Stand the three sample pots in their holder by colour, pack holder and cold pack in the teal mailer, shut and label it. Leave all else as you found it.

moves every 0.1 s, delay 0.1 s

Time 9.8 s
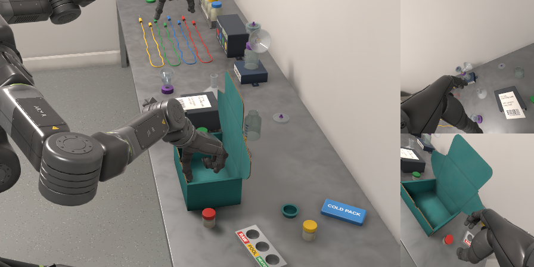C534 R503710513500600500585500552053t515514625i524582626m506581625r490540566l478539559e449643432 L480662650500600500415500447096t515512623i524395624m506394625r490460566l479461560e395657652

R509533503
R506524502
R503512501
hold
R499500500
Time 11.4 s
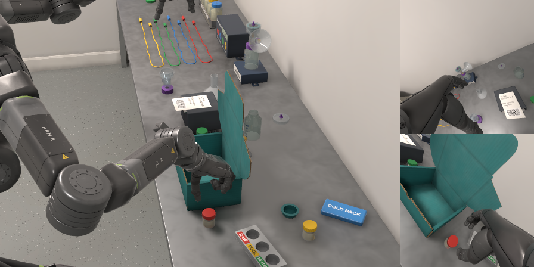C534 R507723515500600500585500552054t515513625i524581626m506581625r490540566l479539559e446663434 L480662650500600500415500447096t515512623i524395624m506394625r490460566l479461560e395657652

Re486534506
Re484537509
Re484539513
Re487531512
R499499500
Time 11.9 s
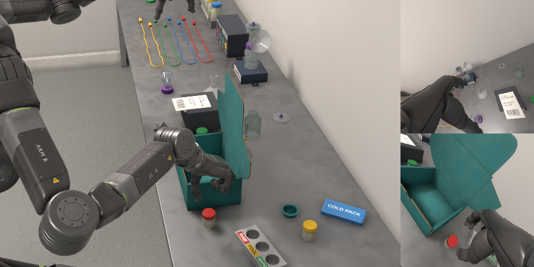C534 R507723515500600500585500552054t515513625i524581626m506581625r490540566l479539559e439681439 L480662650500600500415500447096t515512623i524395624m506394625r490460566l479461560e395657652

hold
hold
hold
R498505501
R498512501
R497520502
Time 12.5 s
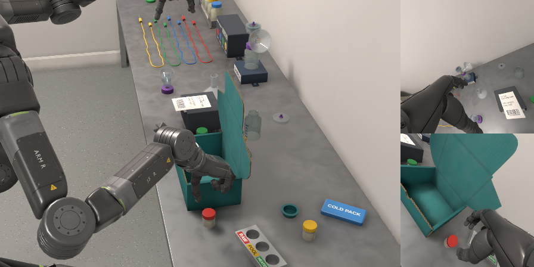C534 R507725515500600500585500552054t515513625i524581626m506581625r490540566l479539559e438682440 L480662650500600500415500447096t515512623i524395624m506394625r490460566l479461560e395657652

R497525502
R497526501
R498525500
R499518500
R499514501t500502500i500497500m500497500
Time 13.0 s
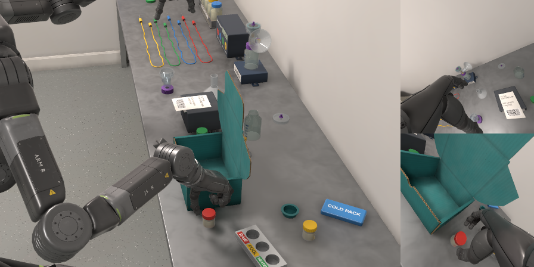C534 R506737515500600500585500552054t515513625i524581626m506581625r490540566l479539559e435688442 L480662650500600500415500447096t515512623i524395624m506394625r490460566l479461560e395657652

R498508501t500508500i500492500m500491500
Rt500512500i500488500m500488500
R499499500t500511500i500487500m500488500
Rt500511500i500487500m500488500
Rt500510500i500494500m500494500
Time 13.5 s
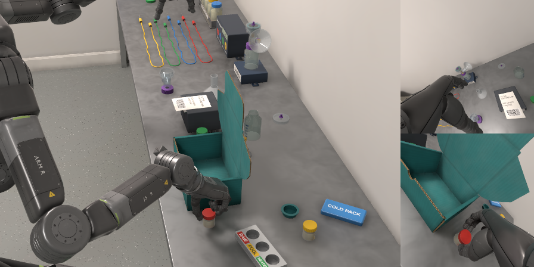C534 R506740515500600500585500552030t515523625i524568626m506568626r490540566l479539559e434689443 L480662650500600500415500447096t515512623i524395624m506394625r490460566l479461560e395657652

Rt500503499i500498499m500499499
Rt501510497i499496498m500497497r500500498l500500499
R499495500t501516495i498492497m500493496r500500497l500500497
R499487500499501500500t501518495m500492497
R499474501t501518495i499490497m499490497r500500497l501500497
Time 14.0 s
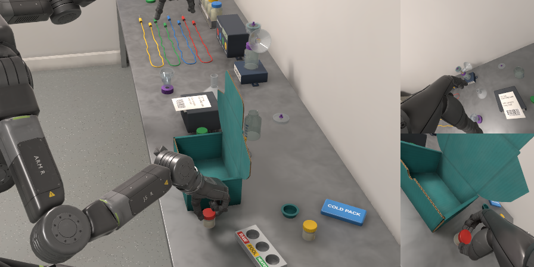C534 R506739515500600500585500552027t515525624i524566625m507567625r490540564l479539557e434688442 L480662650500600500415500447096t515512623i524395624m506394625r490460566l479461560e395657652

R499462501r500500497l501501498
R500461498l501501498
R504468493m500491497r500500497l500500498
R512480484500499500500
R522491472500498500500i498491498r500501497l500500498
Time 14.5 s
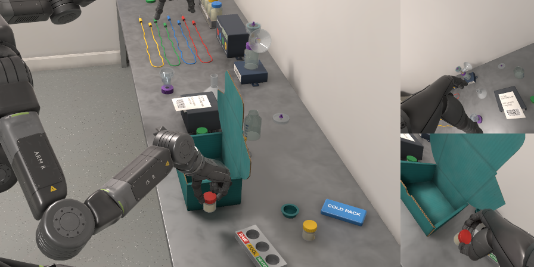C534 R507724513500600499586500552026t515525624i524566625m506566625r490540560l479540554e438680439 L480662650500600500415500447096t515512623i524395624m506394625r490460566l479461560e395657652

R533497467500498500500
R543499471500498500500
R546498482500497500500t502518495r499501499l500501499
R542499492500495500500
R530506500500496500500
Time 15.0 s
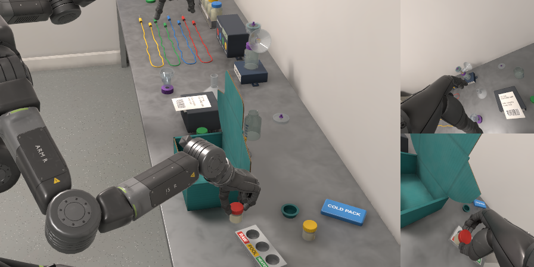C534 R527723500499600500583501556026t515525624i524566626m506566625r490541557l479541552e446676441 L480662650500600500415500447096t515512623i524395624m506394625r490460566l479461560e395657652

R515515502500498499500r500501499l500501499
R504521501500499499500
R499521499
R499515500
hold
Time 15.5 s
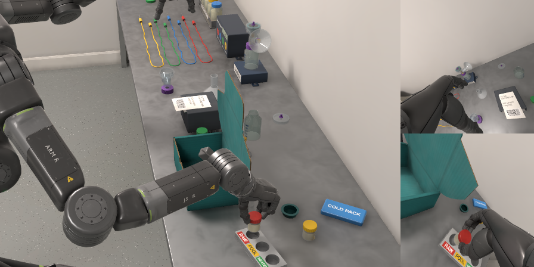C534 R533732500500600500581501559026t515525624i524566626m506566625r490542556l478542551e448681446 L480662650500600500415500447096t515512623i524395624m506394625r490460566l479461560e395657652

R499500501
hold
hold
hold
R498500501
R498502503
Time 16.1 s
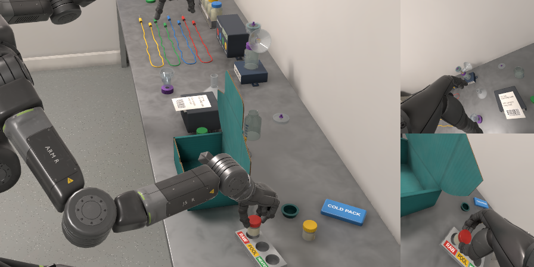C534 R533733501500600500581500558026t515525624i524566626m506566625r490542556l478542551e447681446 L480662650500600500415500447096t515512623i524395624m506394625r490460566l479461560e395657652

R498504503
R498504502
R498504501
R499505501
R499504500
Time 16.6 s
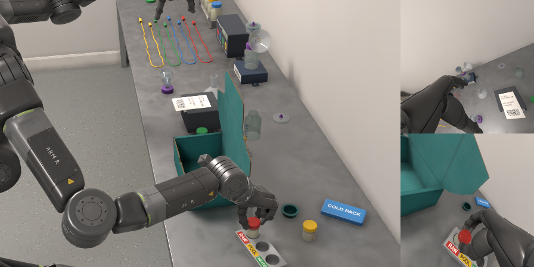C534 R533736501500600499581500559026t515525624i524566626m506566625r490542556l478542551e447683447 L480662650500600500415500447096t515512623i524395624m506394625r490460566l479461560e395657652

R499504500
R498504500
R499505501
R499504501
R499503500
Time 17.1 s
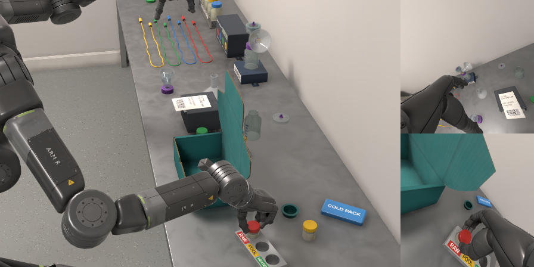C534 R533739502500600500581500559026t515525624i524566626m506566625r490542556l478542551e447684448 L480662650500600500415500447096t515512623i524395624m506394625r490460566l479461560e395657652

hold
Rt500517495r500501499
hold
hold
Rt501509498i500495499m500496499
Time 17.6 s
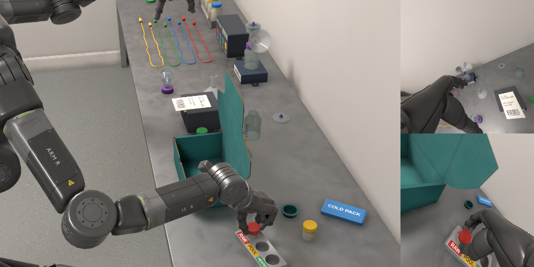C534 R533739501500600500581500559027t515525624i524566626m506566625r490543556l478542551e447684448 L480662650500600500415500447096t515512623i524395624m506394625r490460566l479461560e395657652

R499497501t501500500i500501500m500499500r500499500
Rt501499500m500501500
R499496500t500499500i500502500m500502500
R499490500t500499500i500502500m500503500
R498480500t500501500i499500500m500500499
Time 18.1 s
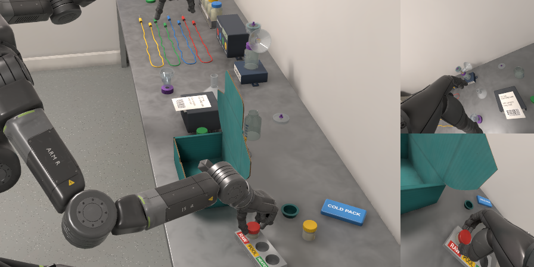C534 R533738501500600499581500558031t515522624i524568626m506569626r490542556l478542551e447683448 L480662650500600500415500447096t515512623i524395624m506394625r490460566l479461560e395657652

R496468500t500495500i500507500m500506500r500500502l500499501
R491460498t500490500i500512500m500511500r500501504
R483454495500501500500i500512500m500512500r500499505l501498505
R474450491501502500500r500499503l501499504
R468449492501503500500r500497504e485469471
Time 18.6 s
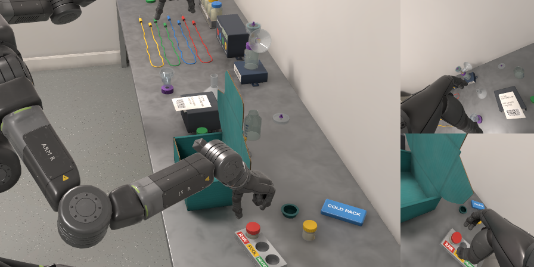C534 R527718499500600500582500557052t515513624i523580626m506581625r490541561l479540555e445673438 L480662650500600500415500447096t515512623i524395624m506394625r490460566l479461560e395657652

R466451496501504501500r500498504l501498503e485475477
R465456509501506501500l501499503
R465463523501508501500
R468474538502510500500r500501501
R473485548503511500500r500501501l500500501
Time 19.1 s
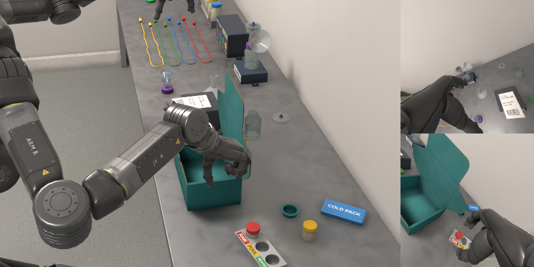C534 R511699506500600502588499547054t515512624i523581626m506581625r490539565l479539558e442665432 L480662650500600500415500447096t515512623i524395624m506394625r490460566l479461560e395657652

R477493553503512501500l500500501e526515526
R478496555503513501500r500501501e528533540
R479497556503512500500
R479498556503512500500
R478497557502512500500
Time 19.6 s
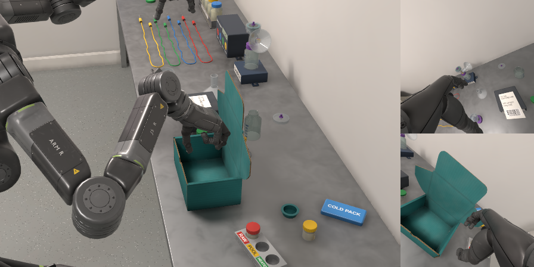C534 R500697533501600507596497527054t515512624i523581626m506581625r491540566l479539559e455679453 L480662650500600500415500447096t515512623i524395624m506394625r490460566l479461560e395657652

R479499556502512500500
R481502556503513500500
R484506555503515500500
R488512555504518500500
R492518555504520499500
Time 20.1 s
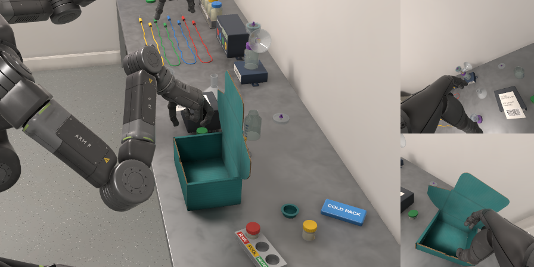C534 R492700562503599511600497502054t515512624i523581626m506581625r491541566l479539559e461692487 L480662650500600500415500447096t515512623i524395624m506394625r490460566l479461560e395657652

R498524551504522499500
R502528549505522499500
R505532546505523500500e485507551
R507535545505524500500e484504550
R508534541505524499500e483500549
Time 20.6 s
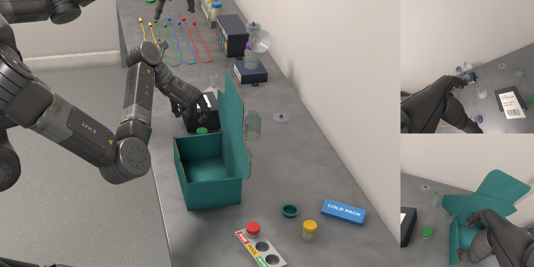C534 R494714587509598516593498463054t515512624i523581626m506581625r491541566l479539559e454697516 L480662650500600500415500447096t515512623i524395624m506394625r490460566l479461560e395657652

R507531538505521499500
R505523529504516499500
R504515518503511500500
R502507507
R501502501
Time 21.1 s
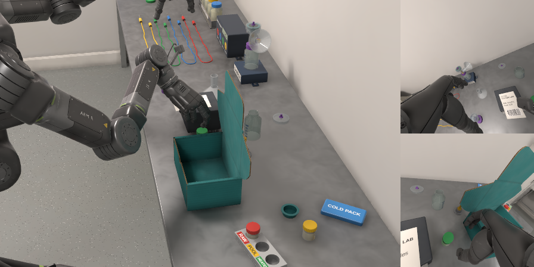C534 R496725601514597519580500440054t515512624i523581626m506581625r491541566l479539559e448695532 L480662651500600500415500447096t515512623i524395624m506394625r490460566l479461560e395657652

hold
hold
hold
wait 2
R500500498
hold
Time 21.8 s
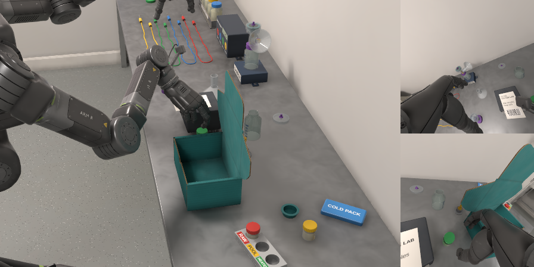C534 R496725601514597519581500441054t515512624i523581626m506581625r491541566l479539559e448695532 L480662651500600500415500447096t515512623i524395624m506394625r490460566l479461560e395657652

R500499498
hold
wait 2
R501504502
R503510504
R504517508
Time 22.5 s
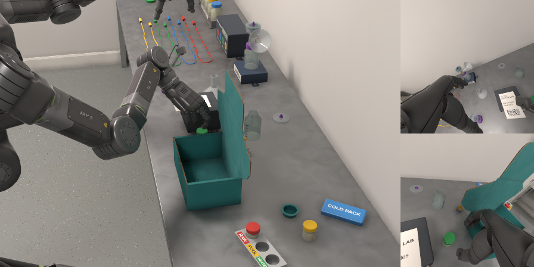C534 R497728601514597519581500441054t515512624i523581626m506581625r491541566l479539559e448695532 L480662650500600500415500447096t515512623i524395624m506394625r490460566l479461560e395657652

R506521510501501499500e501495508
R506523511e505491508
R506520509e506489508
R505515507e504490508
R504511505t500503500i500497500m500497500e503492507
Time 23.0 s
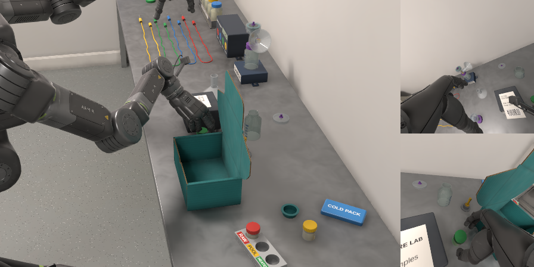C534 R500738606515597519580500440054t515512624i523581626m506581625r491541566l479539559e449691536 L480662651500600500415500447096t515512623i524395624m506394625r490460566l479461560e395657652

R502507502t500509500i500492500m500492500e503495504
R501502501t500512500i500488500m500488500e503496502
Rt500511500i500487500m500488500e502497501
Rt500510500i500487500m500488500
Rt500510500i500493499m500495500
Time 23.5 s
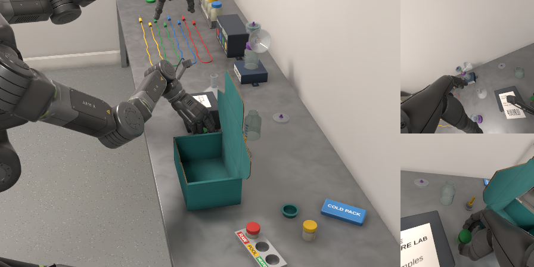C534 R501740608515597520580500440029t515524625i524567626m506568626r491541566l479539559e450690537 L480662650500600500415500447096t515512623i524395624m506394625r490460566l479461560e395657652

Rt500502499i500498499m500499499
Rt501509497i499496498m500498498r499500498l500501499
R499496497t501515495i499492497m500494497r499500497l500500497
R498488496500499501500t501517495m500493497e509495495
R494478491t501517496i499490498m500492498r500500497l501500497e514495488
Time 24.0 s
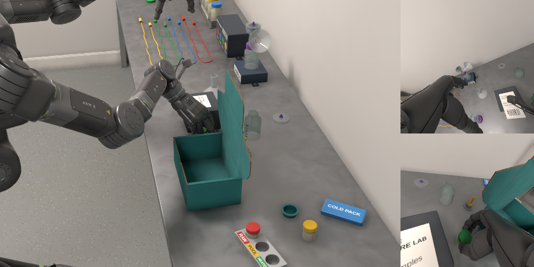C534 R501739607514597520580500440027t515525624i524566625m506567625r490540563l479539557e451689536 L480662651500600500415500447096t515512623i524395624m506394625r490460566l479461560e395657652

R489468485r500500497e515498481
R487464477500496500500l501501498
R489461473500489500500m499492497r500500497l500500498
R494463469500481500500
R498466468500475501500t502517496r500501497l500500498
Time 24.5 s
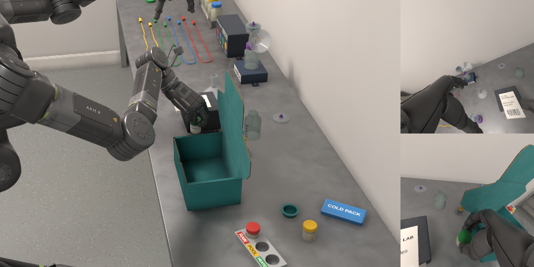C534 R496722597512597522588500452027t515525624i524566626m506567625r490540560l479539554e459690521 L480662650500600500415500447096t515512623i524395624m506394625r490460566l479461560e395657652

R502469464500472501500
R503469459500472500500e519487437
R503473453500476500500r500501498l500501499e515484434
R504476448500482500500
R505483445500488500500
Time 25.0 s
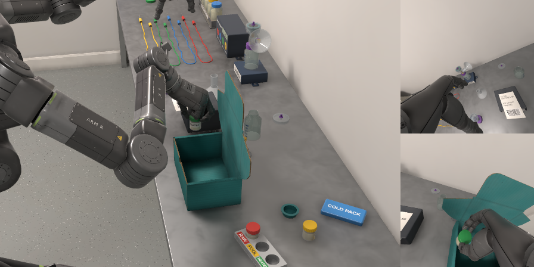C534 R497708575501597524600500493027t515525624i524566626m506567625r490542557l478540552e467684489 L480662650500600500415500447096t515512623i524395624m506394625r490460566l479461560e395657652

R507488443
R509495444500500500500r500501499l500501499
R510499444500505501500
R512502445499508501500
R513505445499511500500
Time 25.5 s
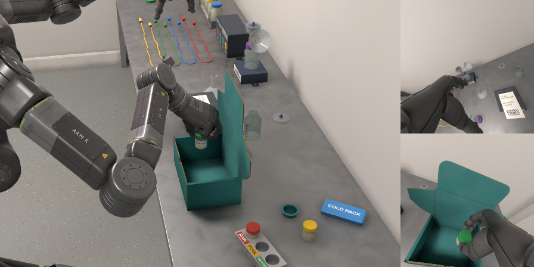C534 R502706547501597524600501493027t515525624i524566626m506567625r490543556l478542551e462677461 L480662650500600500415500447096t515512623i524395624m506394625r490460566l479461560e395657652

R515507446500513500500
R516509447500514500500
R519511448499515500500
R521512449499515500500
R523513451500515500500
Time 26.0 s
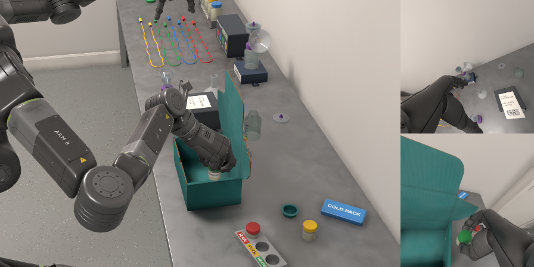C534 R512711520506597523595501469027t515525624i524566626m506567625r490543556l478542551e455667443 L480662650500600500415500447096t515512623i524395624m506394625r490460566l479461560e395657652

R525513452500514499500
R528513453499513499500
R530512455499511500500
R533512456500510500500
R534512459500507500500
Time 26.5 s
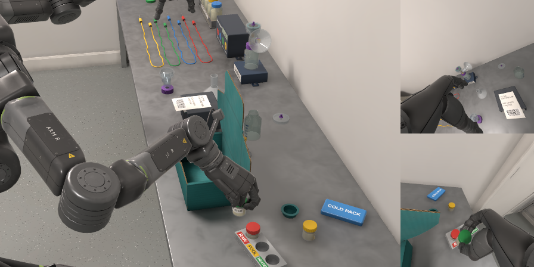C534 R527718496511597521586501450027t515525624i524566626m506567625r490543556l478542551e451660437 L480662650500600500415500447096t515512623i524395624m506394625r490460566l479461560e395657652

R535511461500505499500e502499501
R534511465500504499500e504504505
R528514473e504509507
R516520484
R507523493
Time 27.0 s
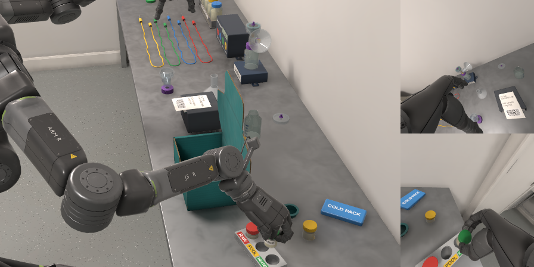C534 R543726480512597521583501445027t515525624i524566626m506567625r490543556l478542551e452663439 L480662650500600500415500447096t515512623i524395624m506394625r490460566l479461560e395657652

R501521499
R499514500
R498506501
R498500500
hold
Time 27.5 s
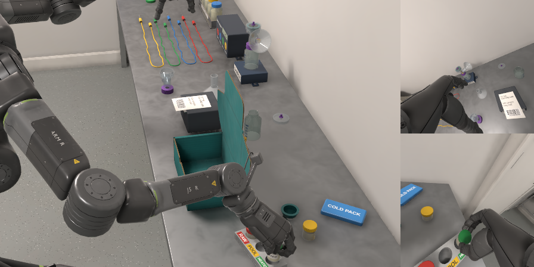C534 R544733480513597521583501445027t515525624i524566626m506567625r490543556l478542551e452667441 L480662650500600500415500447096t515512623i524395624m506394625r490460566l479461560e395657652

hold
Rt503517496i498490497
hold
R499497501
R498497502
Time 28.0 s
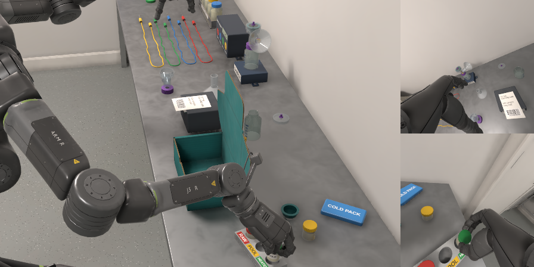C534 R544733480513597520583501445027t516525624i523566626m506566625r490543556l478542551e452667441 L480662650500600500415500447096t515512623i524395624m506394625r490460566l479461560e395657652

hold
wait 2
R499499500
R499501499
R498503499
R498505500t501517495m500494498
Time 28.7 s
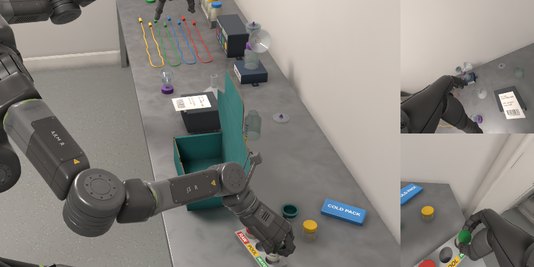C534 R543733480513597520583501445027t516525624i523566626m506566625r490543556l478542551e452667441 L480662650500600500415500447096t515512623i524395624m506394625r490460566l479461560e395657652

R498505500
R499504500
R499504500
R499504501
R498505501
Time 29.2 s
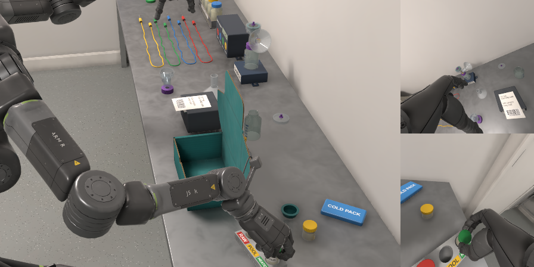C534 R543737480513597521583501445027t516525624i523566626m506566625r490543556l478542551e452669442 L480662650500600500415500447096t515512623i524395624m506394625r490460566l479461560e395657652

R498504500
R498504500
R499503500
Rt500517496
R499500500
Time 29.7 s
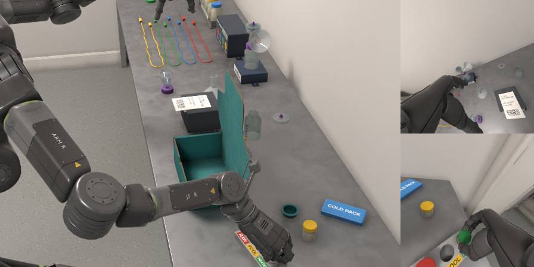C534 R543739480513597520583501445027t516525624i523566626m506566625r490543556l478542551e452670442 L480662650500600500415500447096t515512623i524395624m506394625r490460566l479461560e395657652

hold
hold
R499498500t501509498i499495499m500497499
Rt501500500i500500501m500499500
Rt500499500i500501500m500501500
R499497501t500499500i500502500m500502500
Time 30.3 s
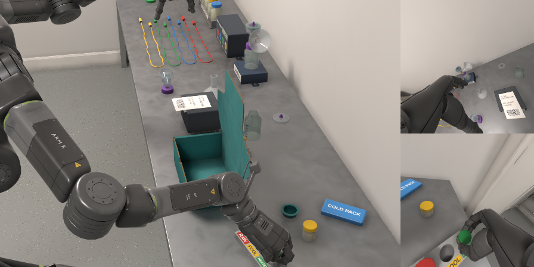C534 R543739480513597520583501445029t516523624i523566626m506567625r490543556l478542551e452670442 L480662650500600500415500447096t515512623i524395624m506394625r490460566l479461560e395657652

R499490501t500499500i500502499m500503500
R499482501t500501500i500500499m500500499
R502473503499499500500t500495500i500505500m500505500r500500501l500500501
R506470508498497501500t500490500i500512500m500510500r500500503l500499504
R517474518495492502500i500513500m500512501r500497505l501497504
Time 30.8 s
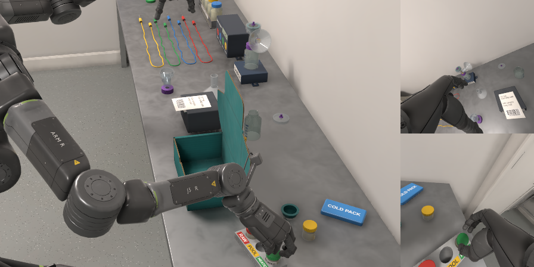C534 R545731481512597519584500446039t515518624i523572626m506573625r490542557l478541552e453667442 L480662650500600500415500447096t515512623i524395624m506394625r490460566l479461560e395657652

R528483528493486503500r500498506l500499504
R536490535491483503500r500499503l500500502
R538491537490482503500r500500502l501500502
R537491537490481503500r500500502l501500502
R534491533491483503500
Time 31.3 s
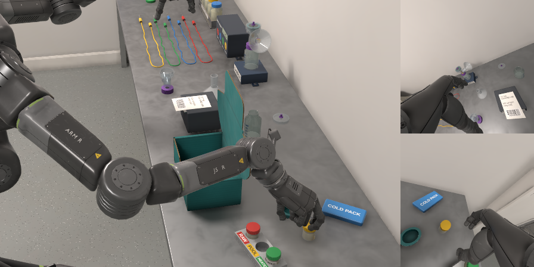C534 R561725497502600507596500472054t515512624i523581625m506581626r490540563l479540556e466672463 L481662650500600500415500447096t515512623i524395624m506394625r490460566l479461560e395657652

R524493524493487502500r500500502l500500502
R515494516495492500500r500500502
R506497507497496499500r500500502l500500502
Rl500500501
R499499499500500500500
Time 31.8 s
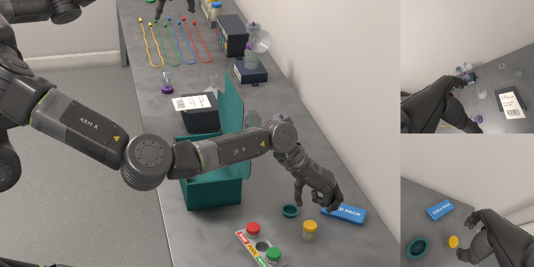C534 R569723504500600499599500485054t515512624i523581625m506581626r490540566l478540559e472670475 L480662650500600500415500447096t515512623i524395624m506394625r490460566l479461560e395657652

hold
hold
hold
R498504501
R497511501
R496519501
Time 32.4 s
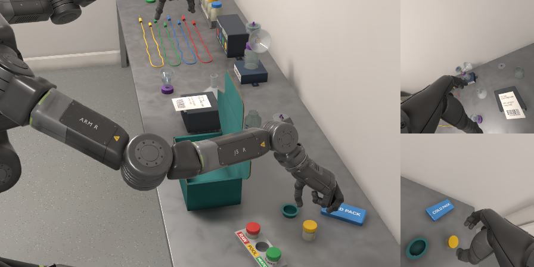C534 R569725504500600500599500485054t515512624i523581625m506581626r490540566l478540559e472671476 L480662650500600500415500447096t515512623i524395624m506394625r490460566l479461560e395657652

R496524501501500499500
R497526502
R498523502
R498518501
R498513500t500503500i500497500m500497500
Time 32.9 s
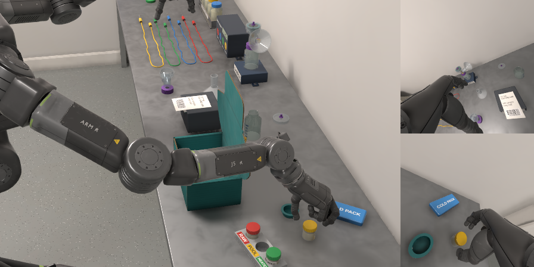C534 R568737505500600501599500485054t515512624i523581625m506581626r490540566l478540559e471675479 L480662650500600500415500447096t515512623i524395624m506394625r490460566l479461560e395657652

R499506499t500509500i500492500m500491500
R499502500t500512500i500488500m500488500
Rt500511500i500488500m500487500
Rt500510500i500488500m500488500
Rt500510500i500495500m500494500
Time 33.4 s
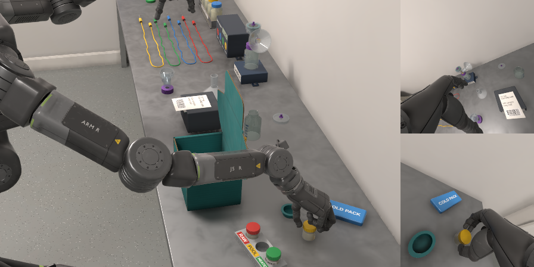C534 R568740505500600501599500485030t516523625i524569626m506568626r490540566l478540559e471676480 L480662650500600500415500447096t515512623i524395624m506394625r490460566l479461560e395657652

Rt500500499i500499500m500498499
Rt500507498i499498499m500496498r500500499
R498495500t501513496i499494498m500492496r500500497l501500498e502496498
R498486500499500500500t501518495i499492497m500491496
R497473499499499500500r500500497l501500497
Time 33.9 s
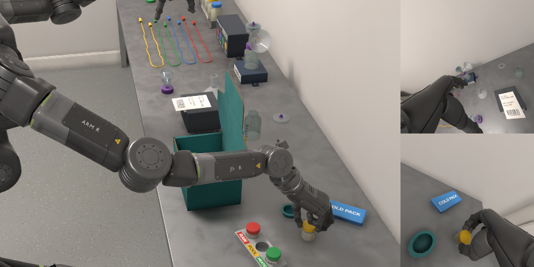C534 R568739505500600500599500485027t516524624i523566625m506566626r490540564l479540558e471675479 L480662650500600500415500447096t515512623i524395624m506394625r490460566l479461560e395657652

R495462499t501518496i499492498m500490497r500500497
R488461495500495500500l500500498
R476468489500490500500r500500497l500500498
R462481482500485501500
R451490478500481501500r500500497l500501498
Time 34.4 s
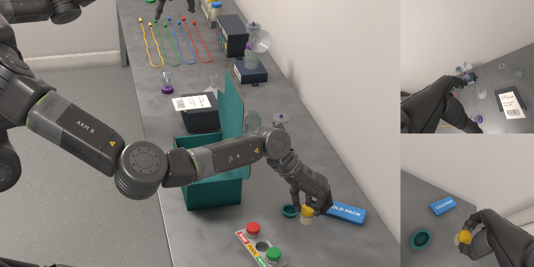C534 R562724502501600499600499494026t516525624i524566625m506566626r490540560l479540555e466670462 L480662650500600500415500447096t515512623i524395624m506394625r490460566l479461560e395657652

R447497478500479501500e469476440
R449499479500480500500r500501498l500501498e471469448
R459506484501484501500e477472463
R473516490501490501500
R486523495500495501500t501518495r499501499l500501499
